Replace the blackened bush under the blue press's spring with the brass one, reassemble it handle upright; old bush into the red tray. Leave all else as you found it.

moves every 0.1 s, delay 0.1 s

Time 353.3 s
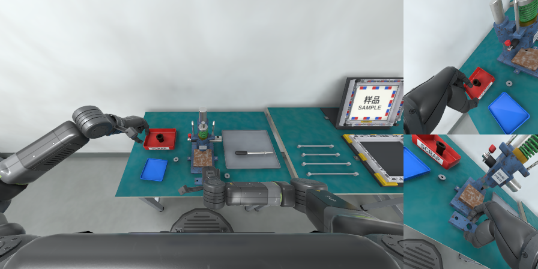C552 R505659304500600500498500600026t515527623i523568625m506568624r490541558l479540552e586615277 L437617337500600500467500406017t515475624i515431625m507457574r490460566l478461559e373581260 E500552

hold
R505488505500498500500t503534485m499483493r500501499l500501499
R513468514500494500500e516482515
R520452521500491500500e526471521
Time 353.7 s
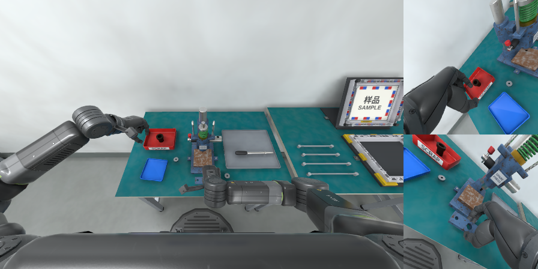C552 R508654306500600500494500600026t515527623i523568625m506568624r490542557l478542551e589612280 L437617337500600500467500406017t515475624i515431625m507457574r490460566l478461559e373581260 E500552

R523447524500489500500r499501499e529466520
R522447523500490500500e527466516
R520447521500491500500e523466515
R516445520500493500500e517467516
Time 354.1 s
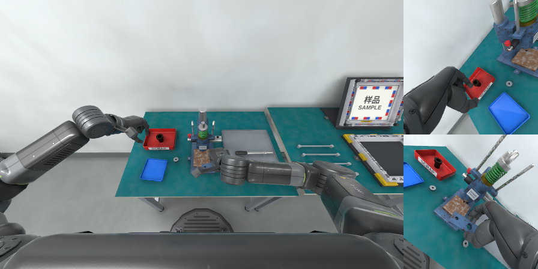C552 R516632315500600500480500598026t514527623i523568625m506568624r490542556l478542551e599598287 L437617337500600500467500406017t515475624i515431625m507457574r490460566l478461559e373581260 E500552

R512444518500496500500e509470518
R508442516e501471521
R504441513500502500500e493472524
R501441513500504500500e487469527
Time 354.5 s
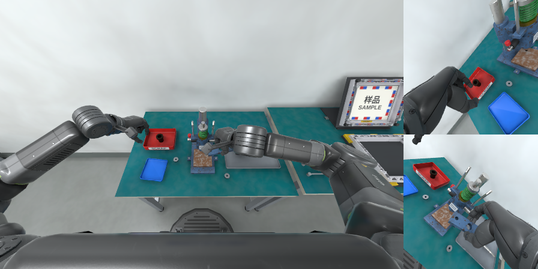C552 R519609322500600500477500597026t514527623i523568625m506568624r490543556l478542551e601586295 L436617337500600500467500406017t515475624i515431625m507457574r490460566l478461559e373581260 E500552

R499443513500505500500e489458528
R495452517500507500500e489451527
R487465523500508500500e485452524
R479480529500509500500e476460522
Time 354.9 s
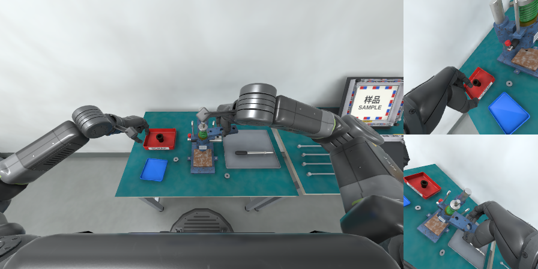C552 R517590329500600500486500599026t514527623i523568625m506568624r490543556l478542551e595568306 L436617337500600500467500406017t515475624i515431625m507457574r490460566l478461559e373581260 E500552

R473491532500510500500e470468520
R470499525500508500500e467483517
R468502514501505500500e466493514
R476503504
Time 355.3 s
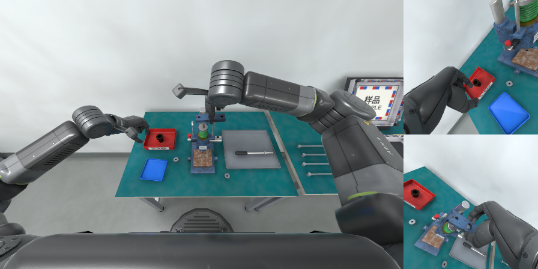C552 R505589340501600499497501600026t514527623i523568625m506568624r490543556l478542551e583559313 L437617337500600500467500406017t515475624i515431625m507457574r490460566l478461559e373581259 E500552

R489500500
R499499499
hold
hold
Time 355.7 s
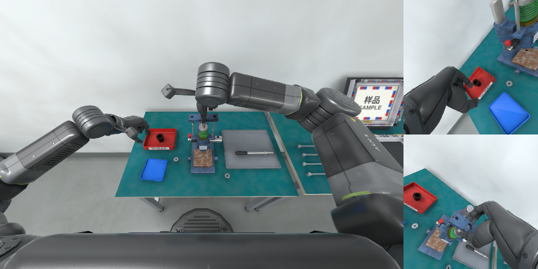C552 R502589340501600500497500600026t514527623i523568625m506568624r490543556l478542551e580559314 L437617337500600500467500406017t515475624i515431625m507457574r490460566l478461559e373581260 E500552

hold
R500502498501502501500
R500506497502503501500
R501508496
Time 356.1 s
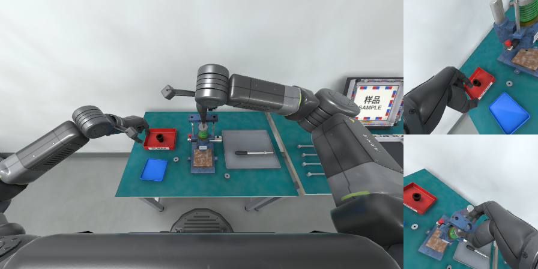C552 R501591340500600501500499600026t514527623i523568625m506568624r490543556l478542551e579560314 L437617337500600500467500406017t515475624i515431625m507457574r490460566l478461559e373581259 E500552

R502507498
R502504499
hold
hold
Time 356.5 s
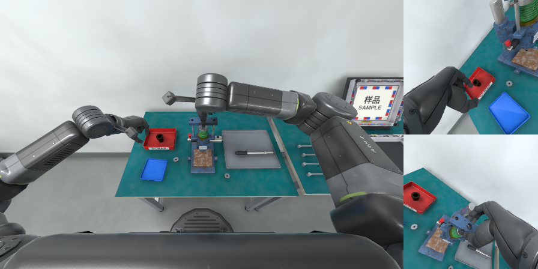C552 R501593340500600502500498600026t514527623i523568625m506568624r490543556l478542551e580562313 L437617337500600500467500406017t515475624i515431625m507457574r490460566l478461559e373581259 E500552

hold
R501502498i499482494r500501500
R501507498
R501510499
R501509499
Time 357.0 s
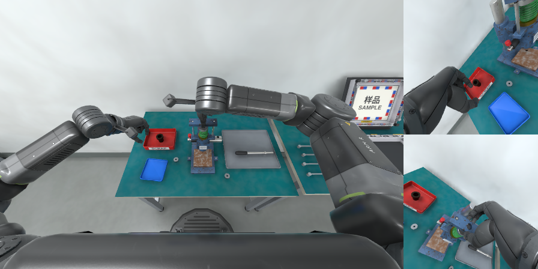C552 R501596340500600502500498600026t514527623i524568625m506568625r490543556l478542551e580564313 L437617337500600500467500406017t515475624i515431625m507457574r490460566l478461559e373581259 E500552

R501509499i498483494
R502510498t504533486
R502511498
Rt505535485i497482494m499482492
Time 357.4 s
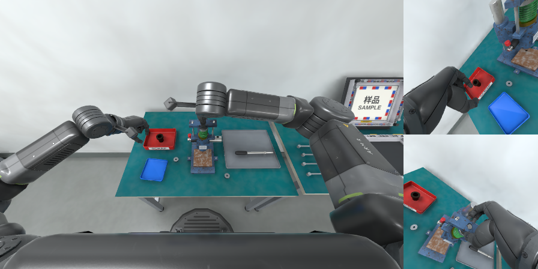C552 R501597340499600503500497600026t514528623i525568624m507568624r490543556l478542551e580565313 L437617337500600500467500406017t515475624i515431625m507457574r490460566l478461559e373581260 E500552

Rt507540480i496480493m499481491
Rt507542479i496479493m499480491
R501509499t507543477i497478492m498479491
R502506499498501500500t508544476i497477491
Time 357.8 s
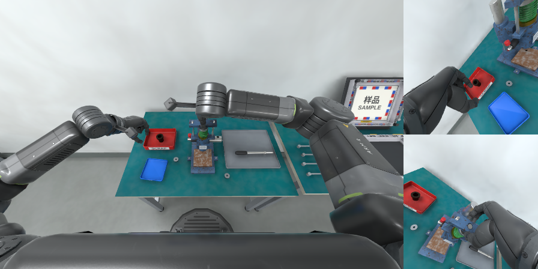C552 R501597340499600503500497600025t513528623i523568624m506568624r490543556l478542551e580565313 L437617337500600500467500406017t515475624i515431625m507457574r490460566l478461559e373581260 E500552

R502502499m499478490
R502499500499501499500
R503496500499501499500
R502495499500501500500t507543477i499477492m499479491
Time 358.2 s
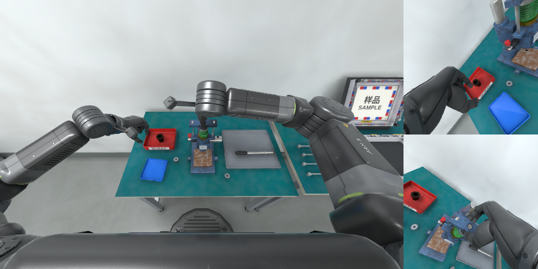C552 R501597340500600501501499600025t514528623i522568624m507568624r490543556l478542551e580564313 L437617337500600500467500406017t515475624i515431625m507457574r490460566l478461559e373581259 E500552

hold
Rt507542478i498478492m498480491
Rt507541480i496479493
Rt507539481i496480493m499480491
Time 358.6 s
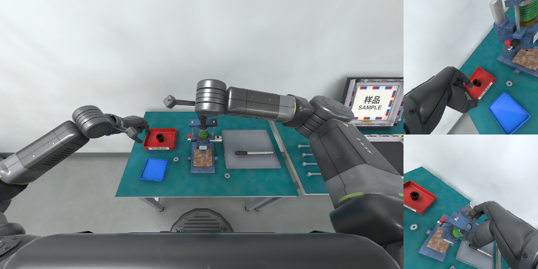C552 R501596340499600502502498600026t513528623i523568625m505569624r490543556l478542551e580564313 L437617337500600500467500406017t515475624i515431625m507457574r490460566l478461559e373581260 E500552

R502499499500501500500
R502500499
R502500500
hold
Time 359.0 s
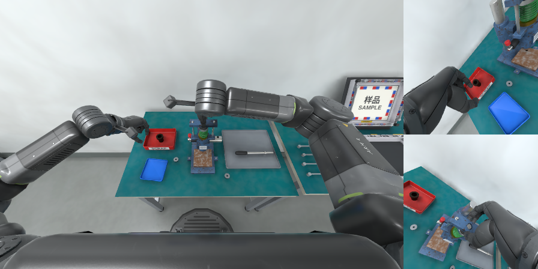C552 R502597340499600502503498600026t514528623i522568625m506568624r490543556l478542551e580565313 L437617337500600500467500406017t515475624i515431625m507457574r490460566l478461559e373581260 E500552

R501499500
hold
Rt506539481m499481492
R501499499
hold
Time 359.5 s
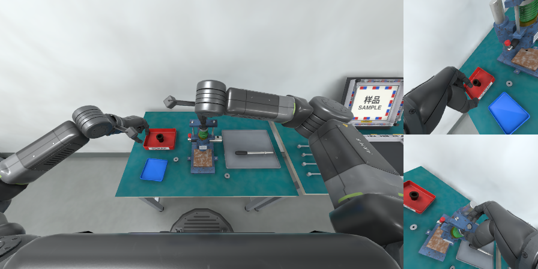C552 R502597340499600502503498600026t513528623i523568625m507569624r490543556l478542551e580565313 L437617337500600500467500406017t515475624i515431625m507457574r490460566l478461559e373581260 E500552

R501500498
hold
hold
R502499499
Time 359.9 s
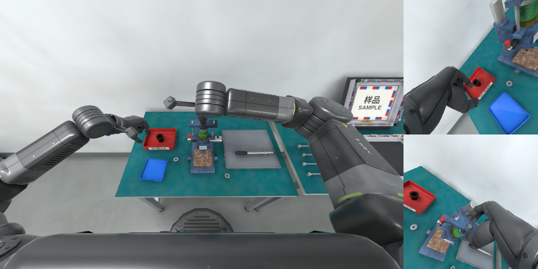C552 R502597340499600502503498600026t513528623i523568625m507569624r490543556l478542551e580565313 L437617337500600500467500406017t515475624i515431625m507457574r490460566l478461559e373581259 E500552

R502500499
R502504499
R501508499
R501506499
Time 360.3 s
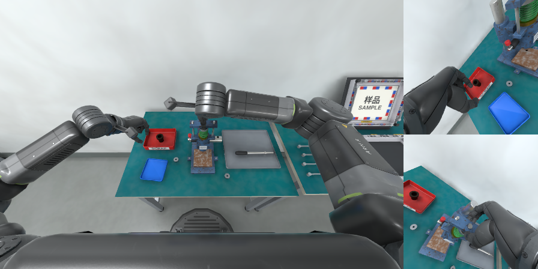C552 R502599340499600502503498600026t513528623i523568625m507569624r490543556l478542551e580566313 L437617337500600500467500406017t515475624i515431625m507457574r490460566l478461559e373581260 E500552

hold
hold
R501500499t504530488i499485495m499485494
Rt501511497i500495499m500495498e500495501
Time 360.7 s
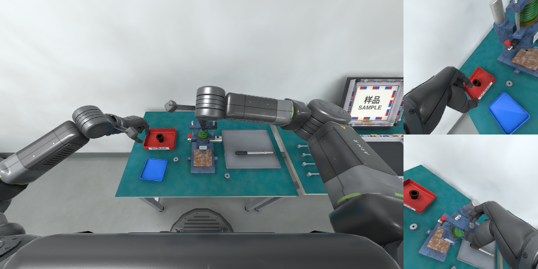C552 R502600340499600502503498600026t513528623i523568625m507569624r490543556l478542551e580567313 L437617337500600500467500406017t515475624i515431625m507457574r490460566l478461559e373581260 E500552

Rt500499500i500501500m500501500
Rt500499500m500501500
Rt500499500i499502500m500502500
Rt500499500i500502500m500502500
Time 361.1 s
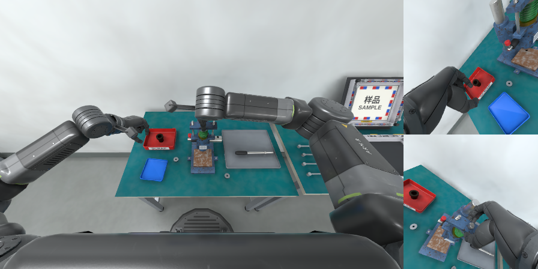C552 R502600340499600502503498600031t513525623i523570625m506571624r490543556l478542551e580565313 L437617337500600500467500406017t515475624i515431625m507457574r490460566l478461559e373581260 E500552

Rt501494500i500506500m500506500r500499501l500499501
Rt502490500i501507500m500507500r500500503
Rt502493501m500504501r500499504l501498505
Rt501497501i501501501m500500501r500499503l501499504
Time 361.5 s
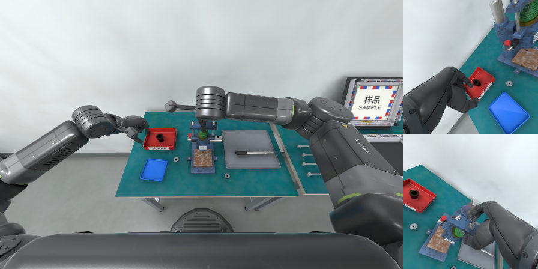C552 R502600340499600502503498600045t515517623i523577625m507577625r490543559l478540553e580565313 L437617337500600500467500406017t515475624i515431625m507457574r490460566l478461559e373581260 E500552

Rr500497504
Rm500499500r500498504l501499503
hold
Rr500500502l500499502
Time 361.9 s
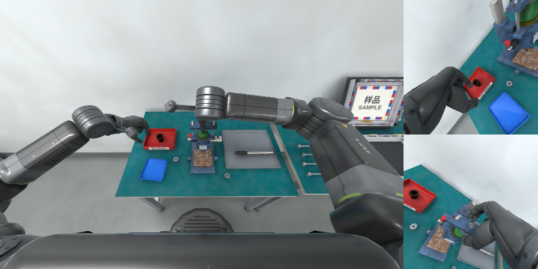C552 R502600340499600502503498600045t515517624i524576626m506576625r490540564l479539558e580565313 L437617337500600500467500406017t515475624i515431625m507457574r490460566l478461559e373581260 E500552

Rr500500502l500500502
Rr500500502
Lt500504501i500494501m499500504
Lt499515502i502483502m499497520
Lt500527501i505473501m498476542
Lt500531498i504474498m499445544
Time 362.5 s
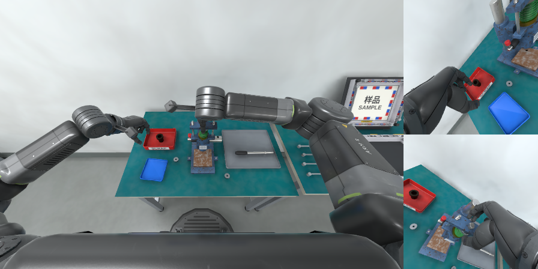C552 R502600340499600502503498600045t515517624i524576626m506576625r490540566l479539559e580565313 L437617337500600500467500406042t515490626i517414627m505453598r490460566l478461559e373581260 E500552

Lt501522497i506481497m501450529
Lm502464507
Lt500504499m501483500
hold
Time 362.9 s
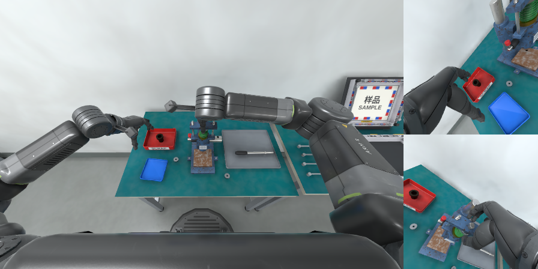C552 R502600340499600502503498600045t515517624i524576626m506576625r490540566l479539559e580565313 L437617337500600500467500406096t515512623i523394624m506398625r490460566l478461559e373581260 E500552

R501497499 L503502499500499500500t500498501i501502501m500504500
R501487499 L514519499500495500500t500492501i500508501m500511500
R501476499 L527539499500491500500t500488501i500511501m500511500
R501470500e498478504 L534550499500488500500t500487501i500512500m500512500
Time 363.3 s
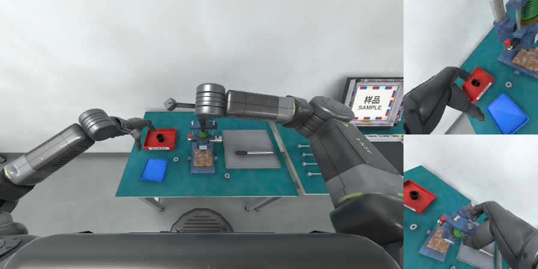C552 R502596340499600502503498600045t515517624i524576626m506576625r490540566l479539559e580563313 L442625337500600500473500404087t515506624i523403626m506405626r490460566l478461559e377588261 E500552

R504470497e501468503 L534551500500488500500i500511500m500512500
R517472480500501500500e518455497 L533550500500488500500i500511500m500512500
R531475462500502500500e531449490 L534550499501488501500t500497498i500511500m500512500
R537483456500502500500e535450483 L534549499501488501500t500492499i500511500m500505500
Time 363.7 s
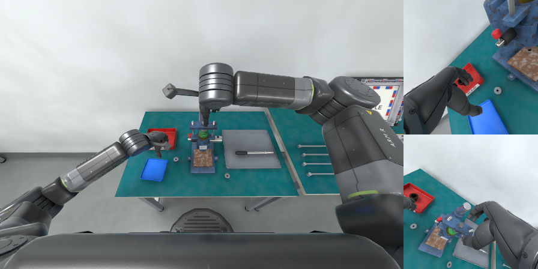C552 R508584332499600502504498600045t515517624i524576626m506576625r490540566l479539559e586546312 L455647337500600500490500400062t515496625i523417626m506420626r490460566l478461559e391605263 E500552

R535496460499502500500e532465482 L532547498501489500500t500490500i500504500m501505500
R529516470499503500500 L520530499500493500500t500489500i500505500m501504500
R522535480499503500500 L508511500t500496500i500504499m500504499
R517552488499502499500 Lt501479496i499514497m499512496r500500498l501499499
